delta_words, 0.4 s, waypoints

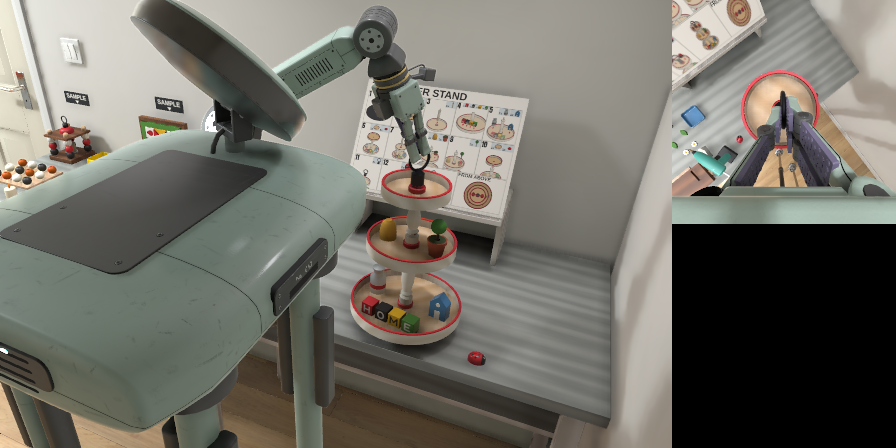R 163 387 991, 38 91 13, 46 -6 -89, 5. Base. Camera 816, 1 49 87, 100 -1 0

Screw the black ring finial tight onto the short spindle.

R left 1 up 1 away 2 cw 17 open 15 B500500500
